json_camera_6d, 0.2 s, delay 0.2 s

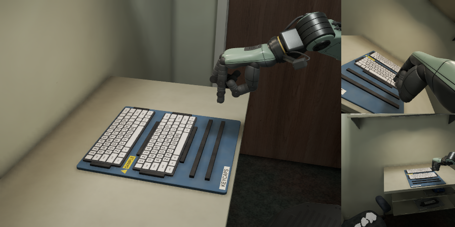R 131 -41 932, -34 82 46, -91 -42 6, 0, tips 27 53 97, 23 57 149, 8 52 90, -13 48 80. Base. Camera 537, 0 -88 -47
{"arm": {"position": [0.131, -0.041, 0.932], "rotation": [-0.244, 0.399, -0.884, -0.907, -0.417, 0.061], "gripper": 0.000, "thumb": [0.027, 0.053, 0.097], "index": [0.023, 0.057, 0.149], "middle": [0.008, 0.052, 0.090], "ring": [-0.013, 0.048, 0.080]}, "base": [0.000, 0.000, 0.000]}

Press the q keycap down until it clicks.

{"arm": {"position": [0.168, -0.060, 0.948], "rotation": [-0.246, 0.403, -0.881, -0.908, -0.414, 0.063], "gripper": 0.000, "thumb": [0.027, 0.053, 0.097], "index": [0.023, 0.057, 0.149], "middle": [0.008, 0.053, 0.090], "ring": [-0.013, 0.048, 0.080]}, "base": [0.000, 0.000, 0.000]}
